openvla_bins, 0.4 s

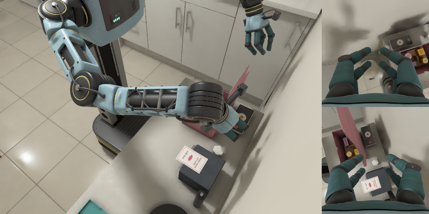R 189 43 612, 46 23 85, 60 62 -50, 50, tips 19 -33 131, 19 33 131, -19 33 131, -19 -33 131. L 385 -221 825, 35 86 38, -80 49 -36, 18, tips 19 17 131, 19 -17 131, -19 -17 131, -19 17 131. Base. Camera 755, -2 -60 -80

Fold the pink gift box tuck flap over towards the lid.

106 146 151 127 107 103 77 128 132 128 128 125 128 128 124 128 128 132 128 78 129 107 129 151 158 41 128 128 128 128 128 128 128 128 128 128 128 128 128 128 128
